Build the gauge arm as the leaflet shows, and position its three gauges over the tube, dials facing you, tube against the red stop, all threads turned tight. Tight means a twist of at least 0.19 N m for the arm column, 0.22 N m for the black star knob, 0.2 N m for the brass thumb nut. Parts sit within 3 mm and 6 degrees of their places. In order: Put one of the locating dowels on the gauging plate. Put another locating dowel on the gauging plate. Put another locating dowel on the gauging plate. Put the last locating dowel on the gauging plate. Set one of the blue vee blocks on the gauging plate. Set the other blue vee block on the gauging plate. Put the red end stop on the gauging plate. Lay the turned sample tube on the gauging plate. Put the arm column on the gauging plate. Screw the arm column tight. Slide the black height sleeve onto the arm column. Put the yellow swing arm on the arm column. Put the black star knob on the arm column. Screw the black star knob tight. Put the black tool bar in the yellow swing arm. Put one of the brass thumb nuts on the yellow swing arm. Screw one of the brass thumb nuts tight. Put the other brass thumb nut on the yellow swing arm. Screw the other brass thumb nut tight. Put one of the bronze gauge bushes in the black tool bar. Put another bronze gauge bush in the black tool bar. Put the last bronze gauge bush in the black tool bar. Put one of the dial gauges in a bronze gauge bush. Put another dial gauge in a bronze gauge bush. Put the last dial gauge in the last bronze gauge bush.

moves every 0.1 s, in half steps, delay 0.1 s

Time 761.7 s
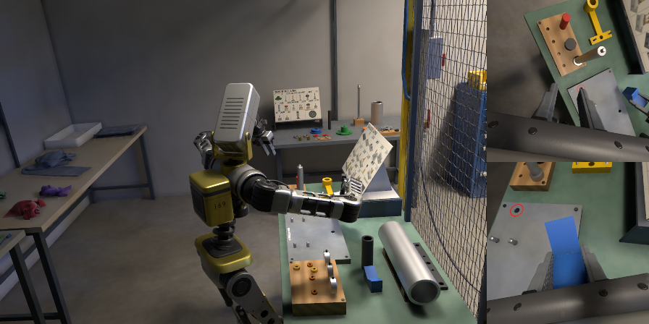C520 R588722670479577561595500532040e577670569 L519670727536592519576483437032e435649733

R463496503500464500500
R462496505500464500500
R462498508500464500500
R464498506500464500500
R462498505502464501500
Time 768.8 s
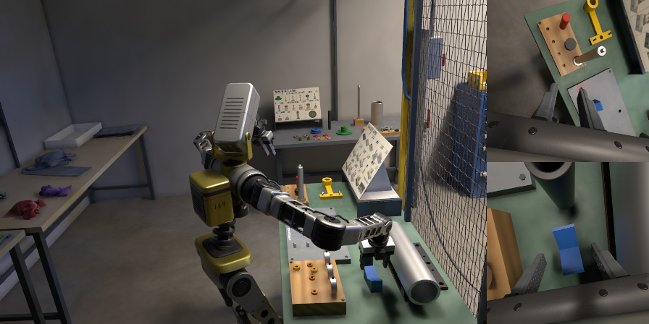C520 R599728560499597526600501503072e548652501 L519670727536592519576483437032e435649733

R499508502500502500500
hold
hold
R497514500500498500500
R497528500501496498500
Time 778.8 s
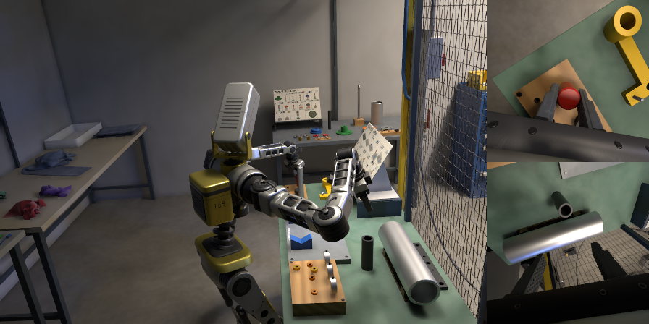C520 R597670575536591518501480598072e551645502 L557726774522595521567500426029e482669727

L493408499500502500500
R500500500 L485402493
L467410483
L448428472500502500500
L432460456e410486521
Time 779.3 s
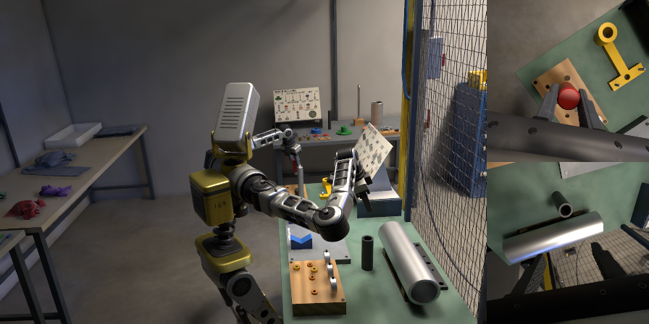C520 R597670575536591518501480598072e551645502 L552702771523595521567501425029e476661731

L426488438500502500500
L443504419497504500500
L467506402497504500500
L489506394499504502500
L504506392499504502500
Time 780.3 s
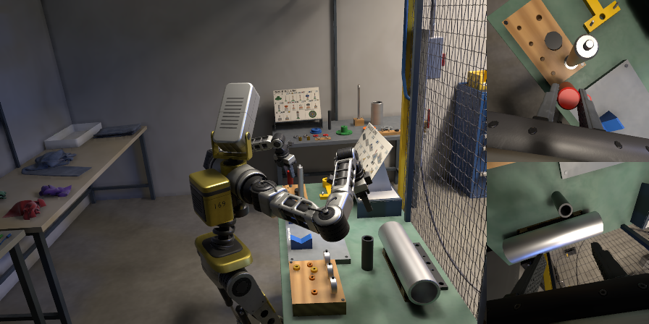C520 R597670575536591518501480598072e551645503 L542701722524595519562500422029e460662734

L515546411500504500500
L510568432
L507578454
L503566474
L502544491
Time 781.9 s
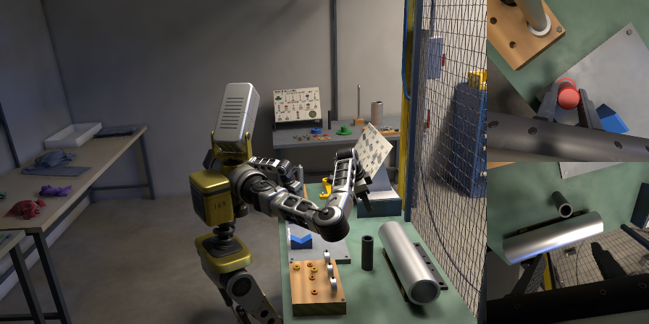C520 R597670575536591518501480598072e551645503 L545727702524595519561500421029e470675729

L500516500
hold
hold
hold
L499502502500500500523
hold
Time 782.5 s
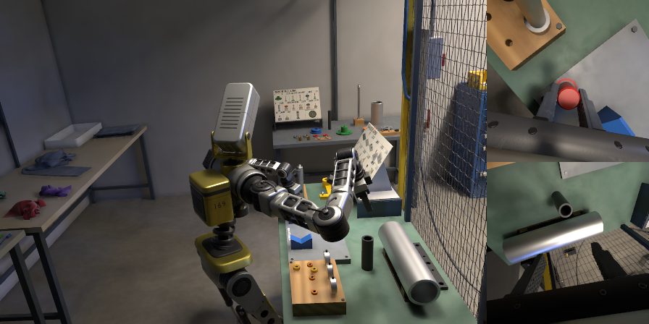C520 R597670575536591518501480598072e551645503 L545731702524595519561500421029e469677728

hold
hold
R499504502503500503500 L500490500
R497510503505504507500 L500472500
R493520505507508514500 L506452502501502498500
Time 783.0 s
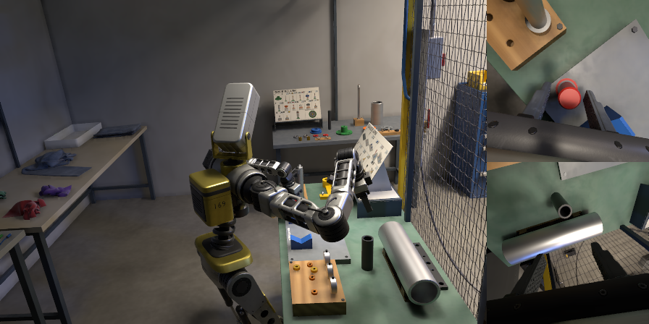C520 R596671575535592520502478598072e551645502 L545730703524595519561500421052e469676728

R488530508512512520500 L512436507505506497500
R487536510516514524500 L524432515512514495500e514468509
R485534511518516528500 L540442523519520490500
R486530517518518528500 L553454526524524486500
R486524520517518527500 L561464527524526486500
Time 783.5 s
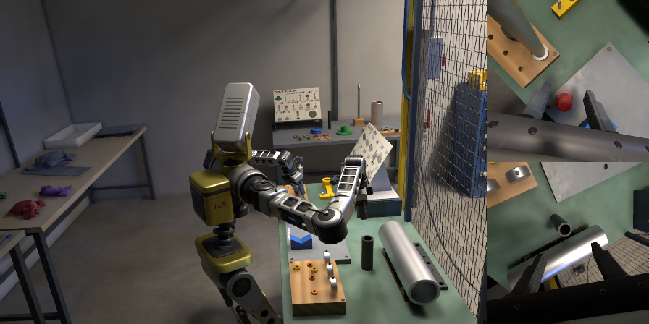C520 R593679578518594528520468593072e550646502 L552714707533591526551506414052e472670730

R486518520517518527466 L562470526524526486483
R485516521519520527500 L562474523526526485500
R486512523518520525500 L557474522526526485500
R488508521517520527500 L553472521524526486500
R489504522517520527500 L550472521524526486500
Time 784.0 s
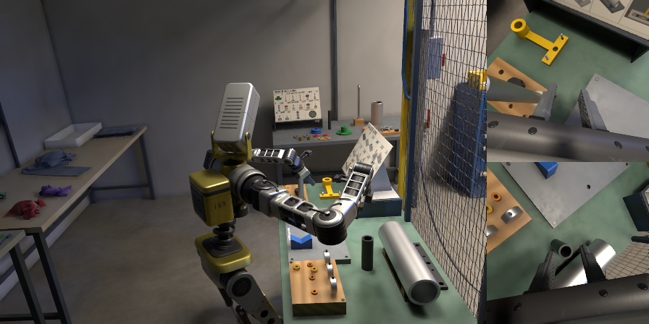C520 R590683583502591540543463582038e550647502 L567707713550580535532520408035e477668729

R491502524518520525500 L547470518523526485500
R492498525516520524500 L544468516523526485500e500488503
R494496523515520526500 L541468513526524485500e499486504
R494496523515520528500 L539468509526524485500
R495494522515522528500 L537466505524526486500
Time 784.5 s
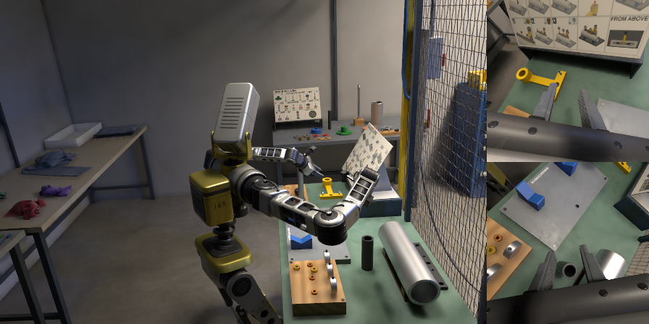C520 R587684590490583555566465566038e550648502 L579699718568564537514539409035e478665730

R498490522515522526500 L534466503524526486500
R500490521514520527500 L533466501524526486500
R500488521514520527500 L531466497523526485500
R503488521514520527500 L528466495523526485500
R505486519514520527500 L525466492524524486500
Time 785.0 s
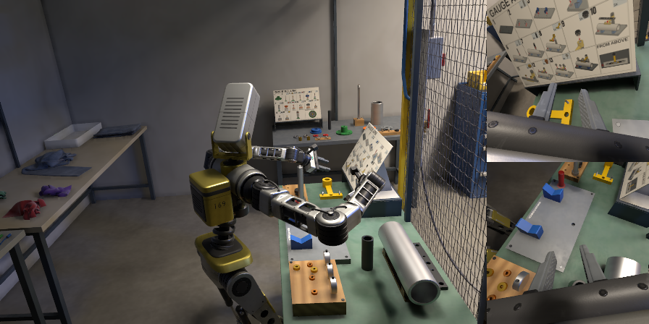C520 R587681596481570569587479545038e551649503 L590688718585544530497560420035e477664730

R505486519513520529500 L523466488524524486500
R509484518513520529500 L521468484524526486500
R510484516513520529500 L518468484524526486500
R512484517511520527500 L515470482524526486500
R513484516511520527500 L512470479523526485500
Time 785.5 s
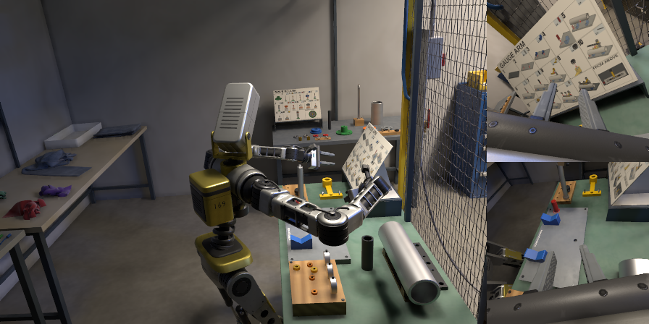C520 R589677601478555581597501526038e552650503 L596679714595527517489578438035e476663731

R516482516513520529500 L511472478523526485500
R517484514511520530500 L509474476524526486500
R519484511511520530500e504498501 L506476477524526486500
R521484509511520530500e504494501 L502480476524526486500
R522484511511518530500 L499484476524526486500
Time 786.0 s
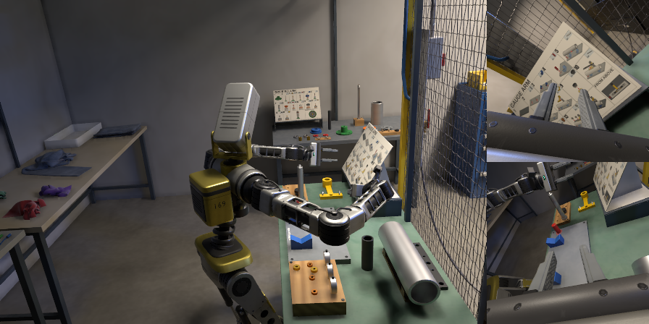C520 R593673605481542589597524510038e553650504 L598673709599514499487590458035e475662731

R525486511510518529500 L496486476524524486500
R528486507510518529500 L495490478523524485500
R527486505511520530500 L492494478523526485500
R529488506511520530500 L491502477524526486500
R533488504511518530500 L488510477523524488500
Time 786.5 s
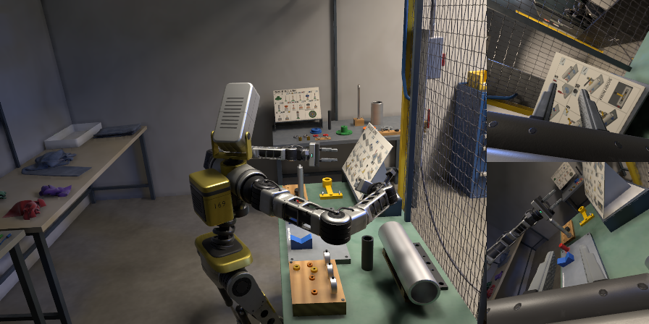C520 R601668607488527596585553496038e554650505 L597669702597503475493599486035e473664731

R534490503511518530500 L488514480519522490500
R536492501511518530500 L490514484515516492500
R537492500511518530500 L495512488508508494500
R540494499511518530500
R541496498511518530500
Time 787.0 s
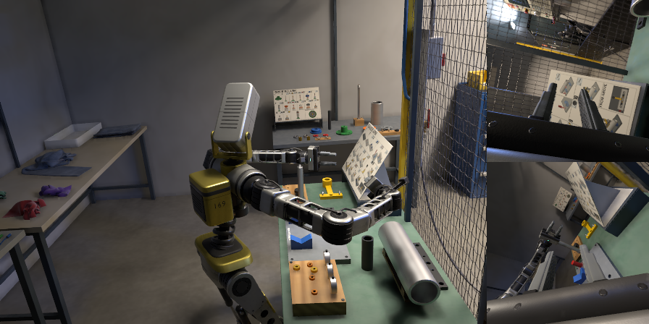C520 R610666608498515599564576490038e556652507 L594673697592500461500600500035e472670730

R544498495513518529500
R545502493513518529500
R548504493511518530500
R539504494508516522500
R518502497504508511500
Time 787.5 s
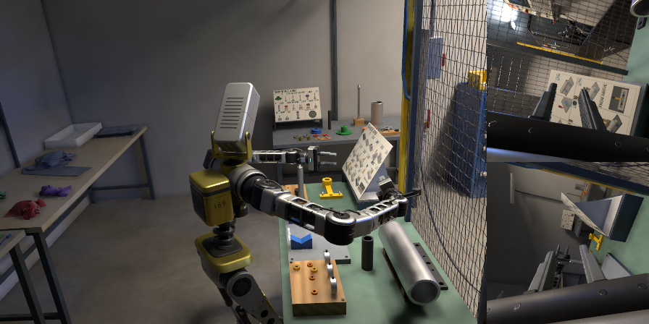C520 R623666606512505599539591490038e558653509 L594673697592500462500600500035e472670730

hold
hold
hold
R524506494504508511500 L498500499
R547510487509516523500
R557516485511520530500 L500500500
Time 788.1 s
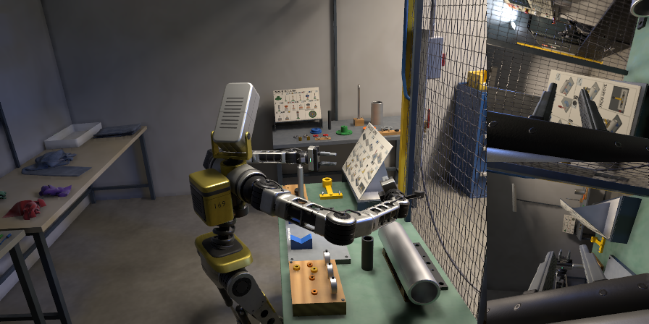C520 R626666606516504599533594491038e559654510 L594673697592500462500600500035e472670730

R561518483513520529500
R561522480511520527500
R559522479511520525500
R545518483507516519500
R530512489505512512500
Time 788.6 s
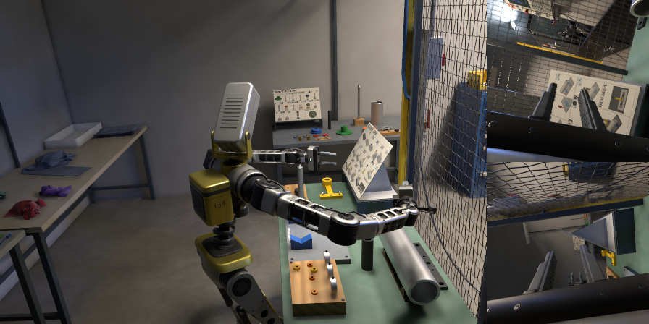C520 R642671601534500594506600498038e562657514 L594673697592500462500600500035e472670730

R515506494503506505500
hold
hold
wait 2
B500500499
B501500492
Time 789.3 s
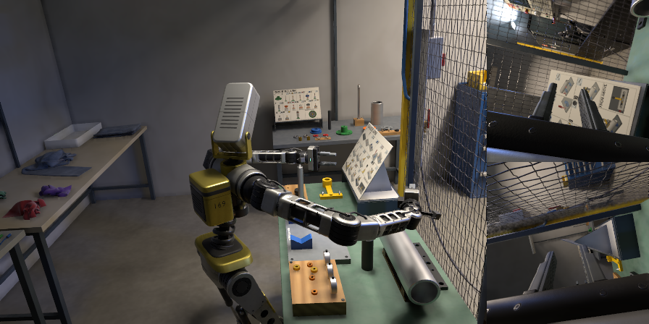C520 R646673599538500592500600500038e563658515 L594673697592500462500600500035e472670730

B504500479
R501500498 L501500498 B507500465
R503502497 L503502497502502501500 B510500452
L503500497 B512499441
R500500497 L501500498500500500500 B514499433
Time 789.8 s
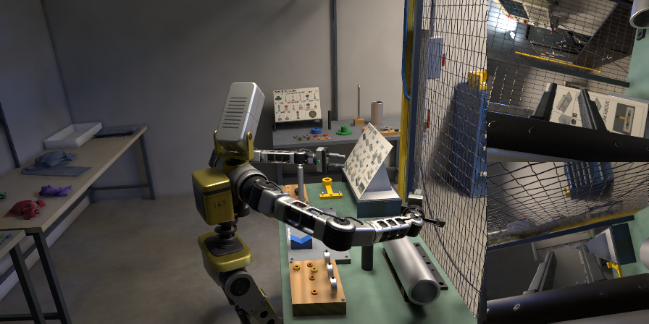C520 R647673583547500588500600500038e556658507 L605673685588500452500600500035e487670730

R500500497 L501500498 B514499429
B514499428
R498500499500502500500 B514499430
R500500500 B513499435
B512499443
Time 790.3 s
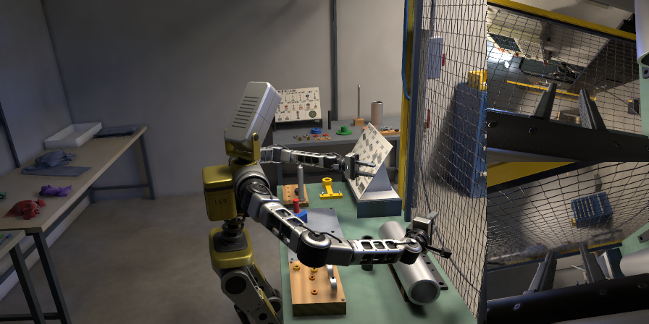C520 R643673543567500574500600500038e534658490 L627673653574500433500600500035e527670724

B509500454
L499500502 B506500467
R500498503500498500500 B503500482
R500500503 L499500504
R502500504
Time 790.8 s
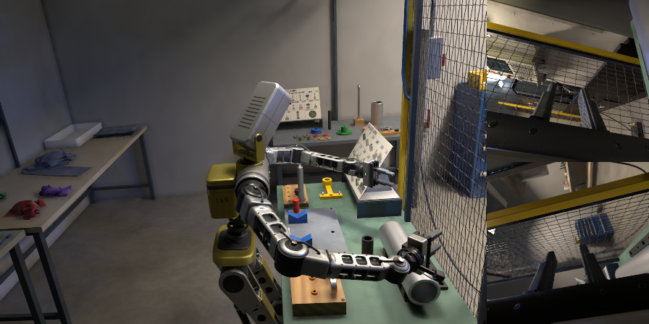C520 R634673515579500561500600500038e519658483 L637673626560500420500600500035e548670715

hold
hold
hold
R500518500 L500514500
R500542500 L500530500
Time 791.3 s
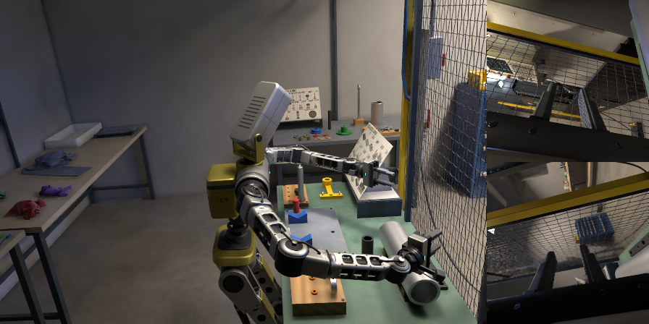C520 R634673516579500561500600500038e520658484 L637673626561500420500600500035e548670715

R500572500 L501552498
R500594500 L501572498
R501608498 L501586498
R501612498 L501590498
R500610497 L501592498
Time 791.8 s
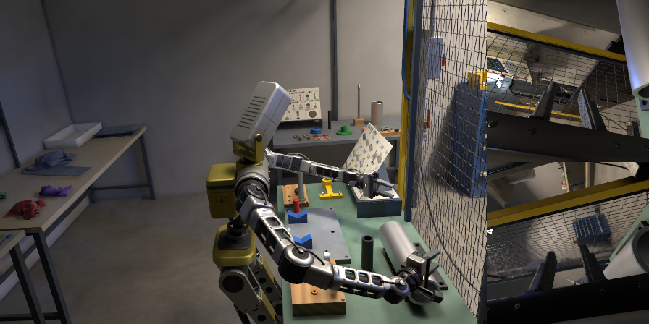C520 R634694515579500561500600500038e523668487 L638688626561500420500600500035e546681711

R498602499 L500592497
R500578500 L500588497
R500552500 L500580500
R500526500 L500560500
L500538500
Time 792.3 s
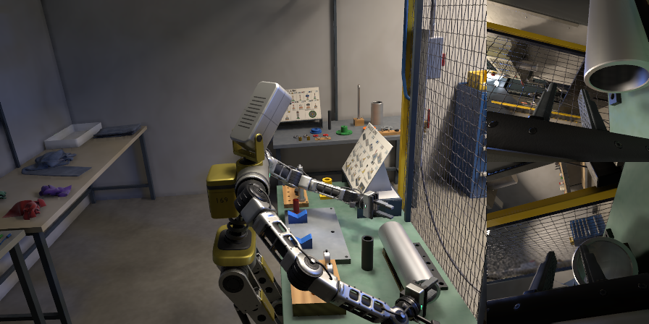C520 R634716515579500561500600500038e530681496 L638711626560500420500600500035e542696701

L501518498
hold
L500500500
hold
R500500500
hold
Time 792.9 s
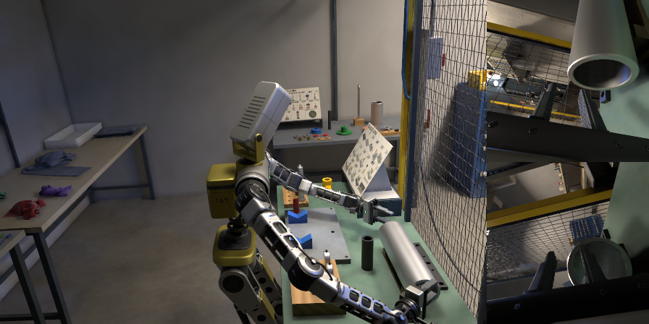C520 R634718515579500561500600500038e530681497 L638718626561500420500600500035e542698699

R502500507 L499500492
R502502523500502500500 L500500479500502500500
R502502538e494496495 L498502462
R502500551 L497500448
R502500551 L495500449
R500502537 L497500463
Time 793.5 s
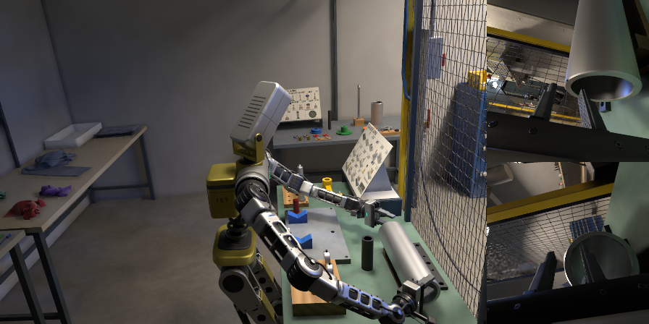C520 R634718523580500560500600500038e529681496 L637718618560500420500600500035e543699695

R502500520 L498500480
L499500492
hold
R500500500
hold
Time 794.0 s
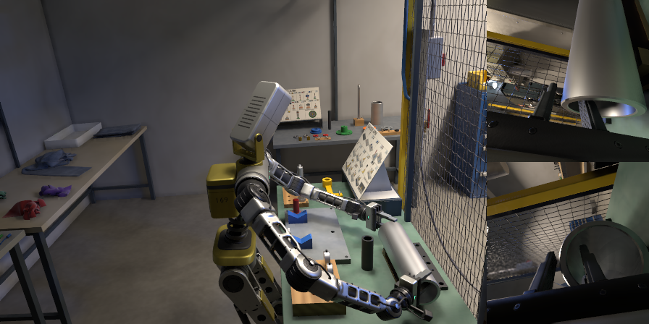C520 R635718528580500560500600500038e529682496 L637718613560500420500600500035e544700692

R500500500500500500462 L500498500500500500465
hold
L500500500
hold
R500494500 L502494501
R500482500 L502482501
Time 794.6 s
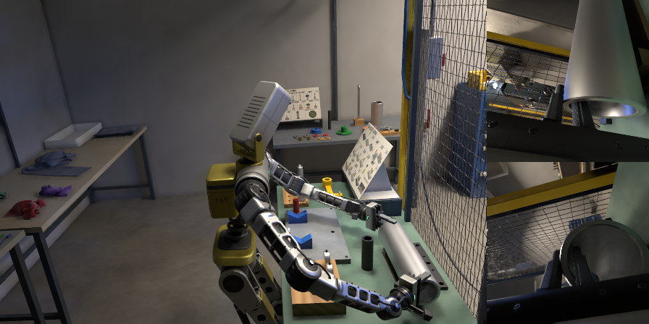C520 R634718528580501560499600500017e528681496 L637718613560500420500600500014e544700692

R500462500 L502460501
R500434500 L500434500
R496408499 L494410501
R487400500 L483404502
R476404501 L472408503
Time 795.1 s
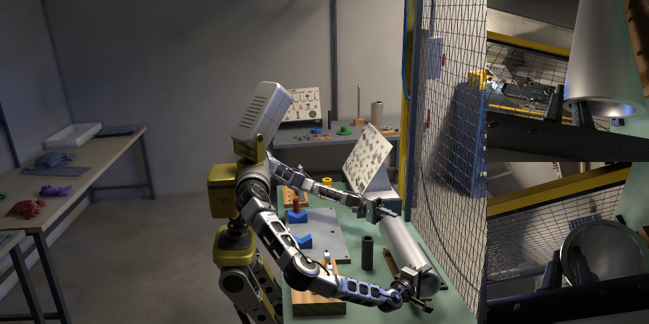C520 R634709528579502561498600500017e525676491 L637708613560501420499600501014e545695697

R465408502 L461412504498500499500
R452418501 L449422502498500499500
R445424501 L441426503
R438432503501500496500 L432434503
R434440505 L428442505
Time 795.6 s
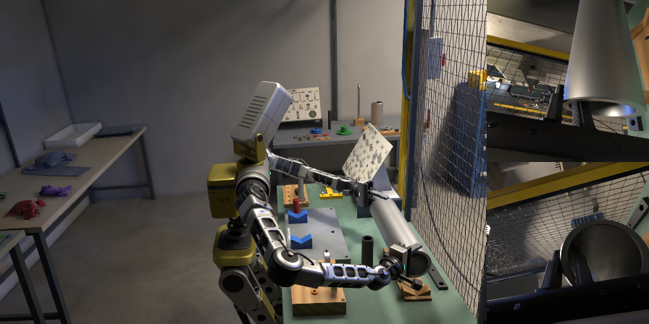C520 R625690529580502561498600500017e513664482 L628690613561501421499600500015e544684710

R441450503 L435452503
R455462501 L450464500
R472474500 L469476500
hold
R497488500
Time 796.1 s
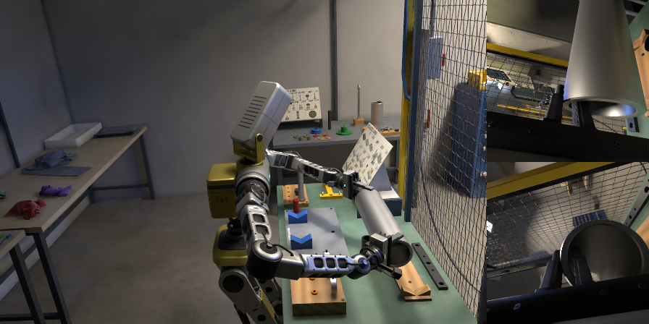C520 R610679529579501561498600500017e500655479 L613678614561501421499600500014e540678718

hold
L494492501
hold
hold
B498500497
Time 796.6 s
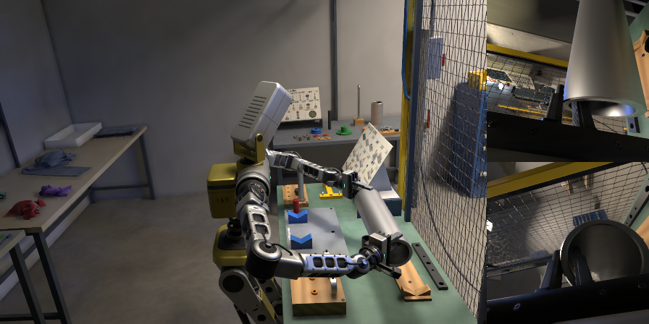C520 R610679529579501561499600500017e500654479 L612678614561500421500600500014e539678718

B495500490
B492500483
B490500476
R497490497 L494492498 B487500469
B483501462
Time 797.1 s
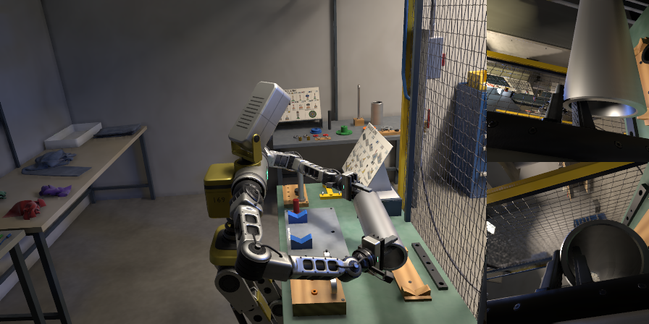C520 R605679525581501558499600500017e491655478 L610678609558500418500600500014e542678716

B480501456
B478501450
B476501445
R497490500 B473502440
R497490500498502496500 L494492501 B471502435
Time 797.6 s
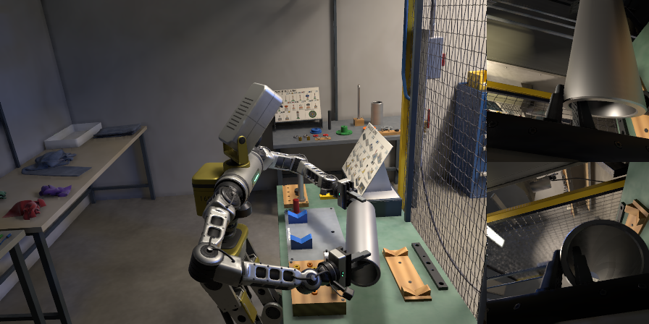C520 R575679505591501542499600501017e457654481 L596678587542500409500600500014e549678705

R496488502 B469502430
B468502427
B466502424
B465502421
B464503419
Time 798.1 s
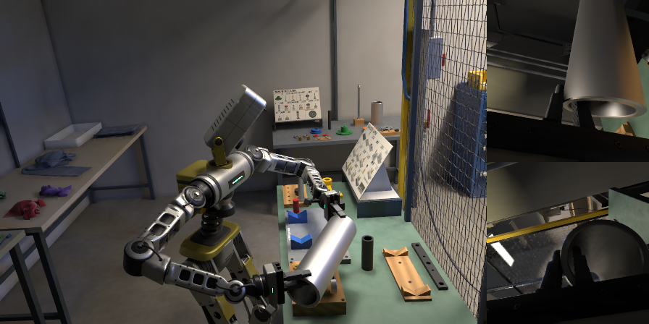C520 R533679489598501519499600501017e407654495 L573678563518500402500600500014e555678687

B464503417
B463503417
B463503417
B463503417
B464503417
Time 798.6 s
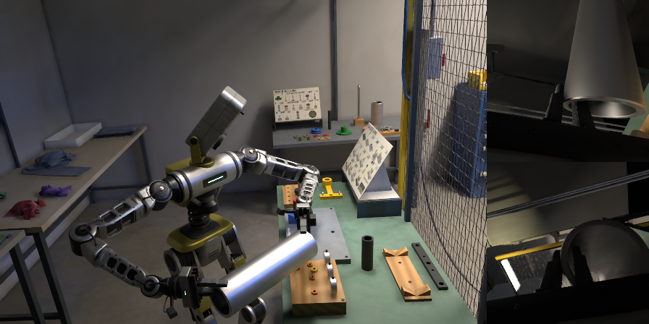C520 R468679484599501485499600501017e356654529 L531678541484500401500600500014e556678665

B465503419
B466502422
B467502425
B468502428
B470502432
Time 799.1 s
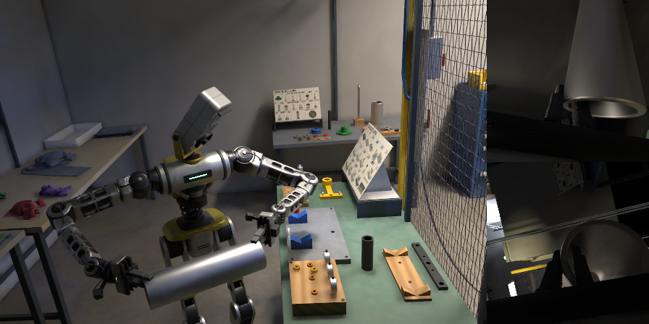C520 R412679498590501456500600501017e319654575 L489678533455500411500600500014e551678645

B472502436
B474501441
B476501447
R503490500 L502492504 B479501452
B482501458
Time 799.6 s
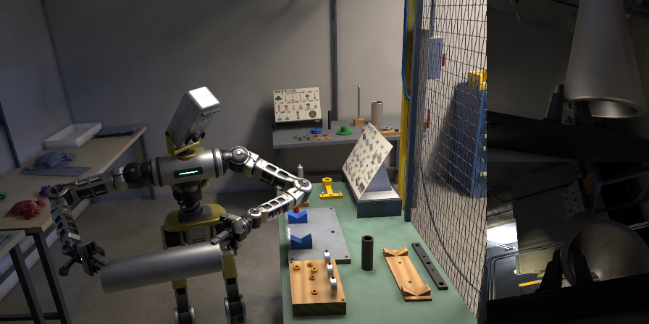C520 R373679521577501436500600501017e300654617 L456678537435500424500600500014e543678630

B484500465
R503490500 B487500471
L502492504 B490500478
R503490500497502500500 L502492504502500501500 B494500485
R504490498 L505494504 B497500492
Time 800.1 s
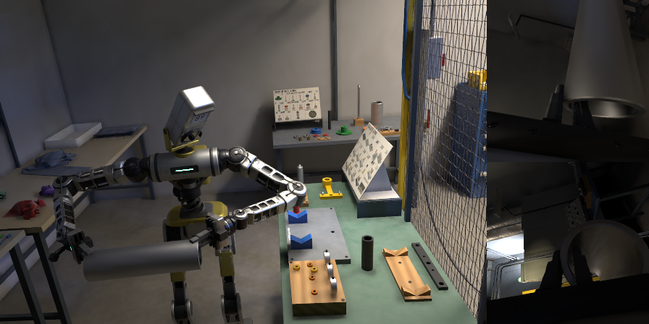C520 R355679537568501427500600501017e295654641 L439678542426500432500600500014e537678624

B499500499
B500500507
B500500514
B500500521
R503488500 B500500527
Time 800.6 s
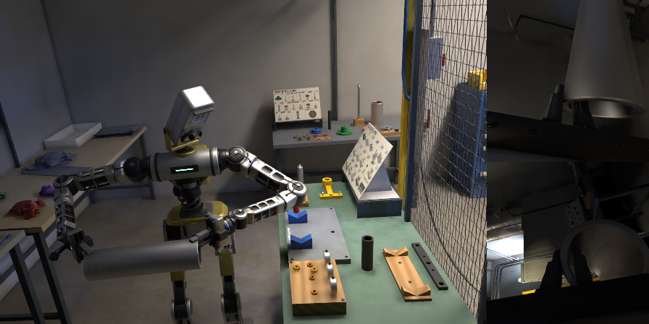C520 R355679537568501427500600502017e295655641 L440678543426500432500600500014e538678625

L502492504 B500500534
L502492504 B500500541
B500500547
B500500552
B500500558
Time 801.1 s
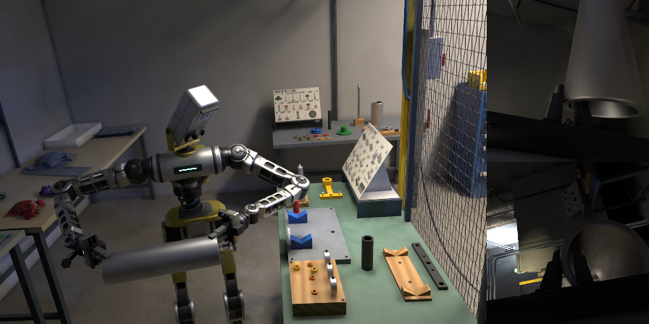C520 R376679528578501438500600501017e301655623 L459678546437500422500600500014e543678642

R502490501 B500500563
L501492506 B500500568
B500500571
B500500575
R500488500 B500500578
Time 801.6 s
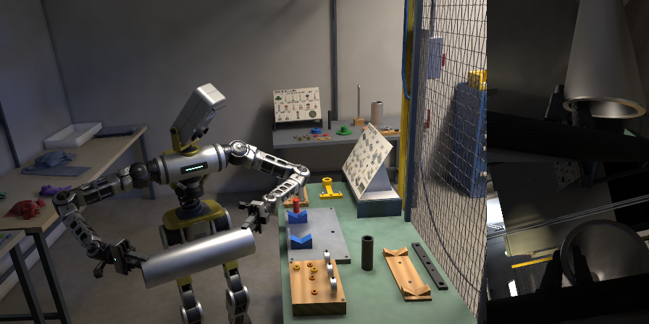C520 R408679522590501456500600501017e316655595 L485678557455500411500600500014e546678672

B500500580
R500488500497502497500 B500500582
B500500583
B500500583
B500501583
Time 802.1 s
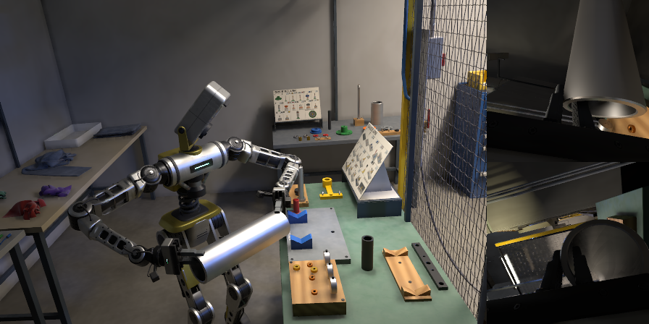C520 R453679524599501486499600501017e344655566 L516678581484500401500600500014e540678709

R499490502 B500501583
B500500582
B500499579
B500500577
B500500574
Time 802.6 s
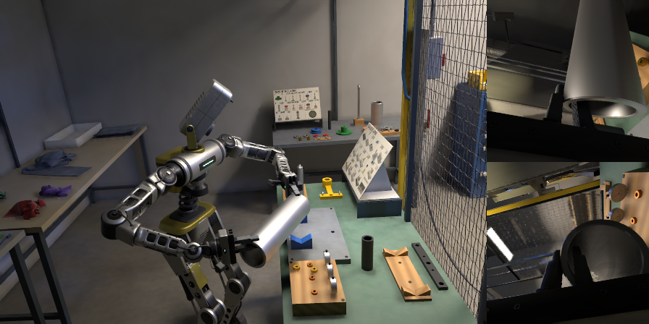C520 R501679543598501520499600501017e380655546 L541678618519500402500600500014e522678744

R499488502 B500500570
B500500566
B500500561
B500500556
B500500551
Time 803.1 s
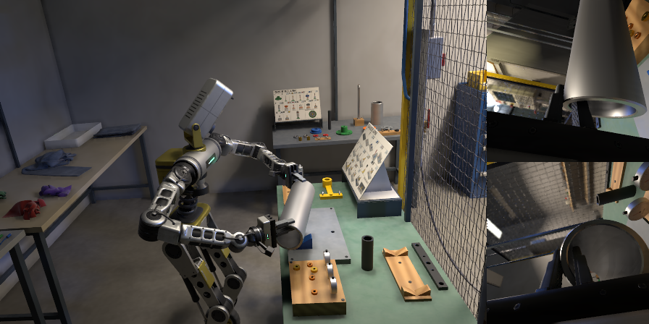C520 R532679567589501545499600501017e414655539 L550678650543500410500600500014e499678767

B500500545
R498488499 L496492499500500500500 B500500539
R497488497 B500500532
B500500526
R498490499498504496500 L496494499 B500500519
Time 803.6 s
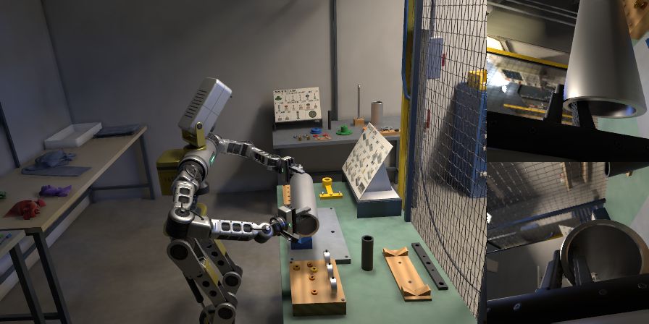C520 R547679586581501559499600500017e435655540 L552678671558500418500600500014e483678778

R498490499 B500500511
L497494497 B500500504
hold
R498488499
hold
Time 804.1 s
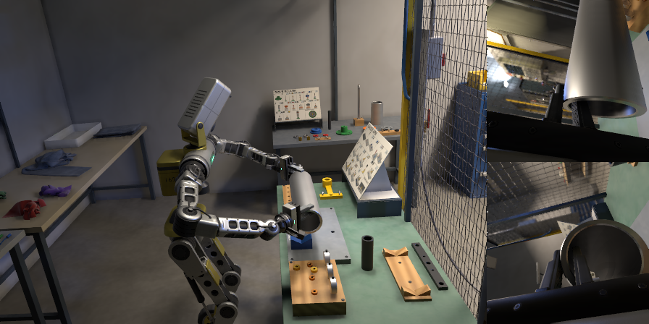C520 R550679591579501562499600500017e440655540 L552678675560500420500600500014e479678780

hold
hold
R494504508500502497500 L494504508500500500500
R490516518 L490516518
R490532528 L487532528
R487538534 L486542535
